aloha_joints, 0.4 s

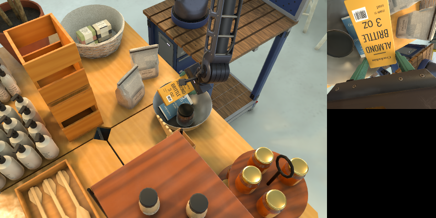R joints -68 32 -14 119 -13 59 65, 467 303 892, 0 -56 -83, 0 -83 56, 74. Camera 973 830 1758, -33 -46 -82, -81 59 0
[-1.193, 0.557, -0.238, 2.080, -0.232, 1.027, 1.131, 0.67]

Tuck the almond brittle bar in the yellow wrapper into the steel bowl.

[-1.188, 0.613, -0.231, 2.081, -0.229, 0.971, 1.142, 0.58]
